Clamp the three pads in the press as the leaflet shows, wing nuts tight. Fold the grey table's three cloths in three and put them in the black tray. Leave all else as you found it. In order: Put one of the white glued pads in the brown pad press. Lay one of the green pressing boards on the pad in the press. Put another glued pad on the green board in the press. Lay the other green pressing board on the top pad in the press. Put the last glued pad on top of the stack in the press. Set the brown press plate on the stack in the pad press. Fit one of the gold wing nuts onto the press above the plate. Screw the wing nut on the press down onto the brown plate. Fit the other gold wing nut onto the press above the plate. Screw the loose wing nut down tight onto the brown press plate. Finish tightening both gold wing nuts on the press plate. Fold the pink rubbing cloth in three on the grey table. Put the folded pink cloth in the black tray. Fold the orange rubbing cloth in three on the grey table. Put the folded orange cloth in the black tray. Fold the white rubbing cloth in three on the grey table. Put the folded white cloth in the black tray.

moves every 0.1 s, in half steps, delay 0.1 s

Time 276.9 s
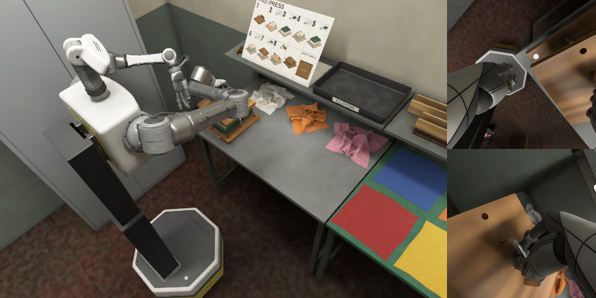C550 R460774567520595476553510584000t518547632i525557635m506554633r489556630e481707480 L421758562560530426538408494019t530395601i528348609m506372633r481344605e315710584

Rt490522489i497490495
R498494498498500502500t490523489i497490495
R498496498495498503500t490522489i498487494m500496497
Rt490522490m500496498
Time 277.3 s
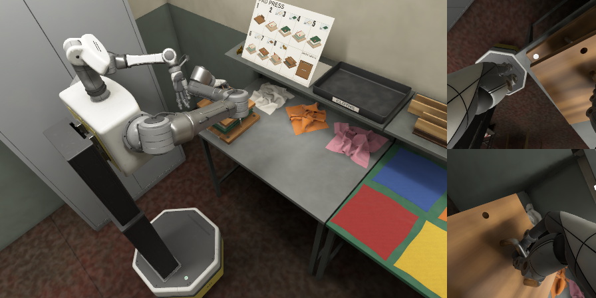C550 R460774567519595475553511584000t518548632i525557634m506553633r489556630e481707480 L421758562560530426538408494019t530395601i528348609m506372633r481344605e315710584

Rt490522489i497488495
Rt490521490i497489496m499495498
R501498496t490521490
R501500496t490521490i498487495e495500505
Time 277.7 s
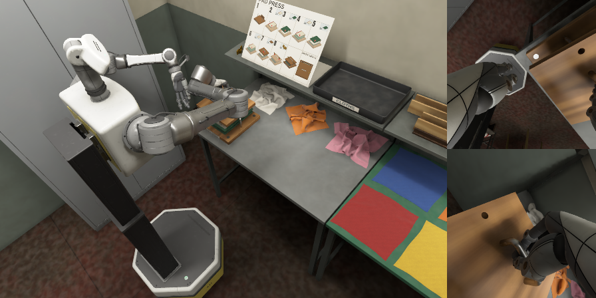C550 R460775567518595475552513585000t518548632i525557635m506553633r489556630e481707480 L421758562560530426538408494019t530395601i528348608m506372633r481344605e315710584

R498502498t490521489m500495497e495498505
R498500498t490522490i497488495e495498505
R498500498t490522490i497490496e495500505
R498500498t491522490e495502503
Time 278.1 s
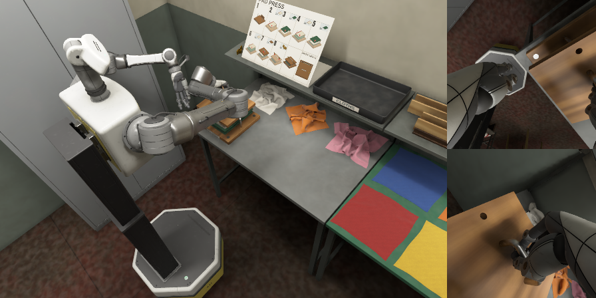C550 R460776567518595474552513584000t518547632i526556634m506553633r489556630e481707480 L421758562560530426538408494019t530395601i528348608m506372633r481344605e315710584

R498502498t491522489i497489495m500495497e493504503
R501502496t491522490e495504503
Rt490522489e495502503
Rt490521490
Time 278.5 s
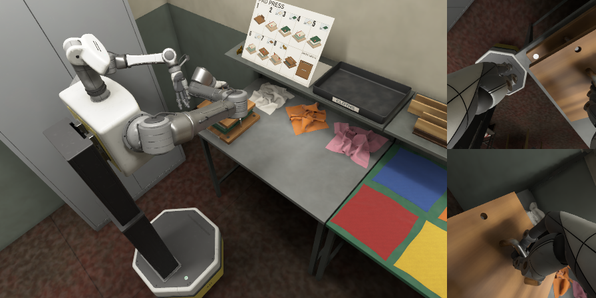C550 R460778567518595475552513584000t518548632i526556634m507553633r489556630e480708480 L421759562560530426538408494019t530395601i528348608m506372633r481344605e315710584

R498492498t491521490
Rt491521490
Rt491521490
Rt491521490
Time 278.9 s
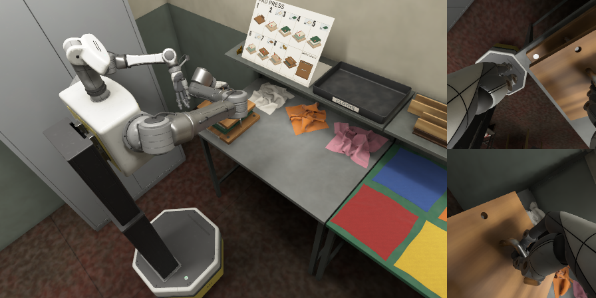C550 R460778567518595475552513584000t518547632i526556634m507553633r489556630e480708480 L421758562560530426538408494019t530395601i528348608m506372633r481344605e315710584

R498498498t491521490
R498504498t491521490
R498510498t491521490
R501510496t491521490
R501510496t491521490
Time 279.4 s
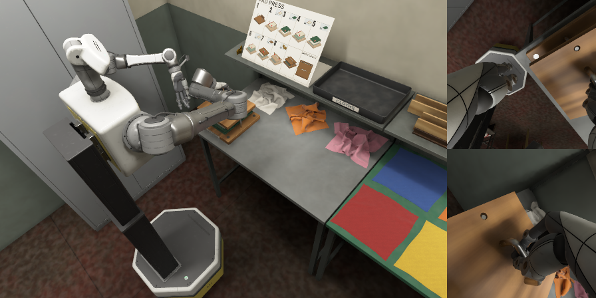C550 R460780567518595474552513584000t518547632i526556634m507553633r489556630e479710480 L421759562560530426538408494019t530395601i528348608m506372633r481344605e315710584

R498510498t491521490
R498512498t491521490
R498510498t491521490
R499508496t491521490
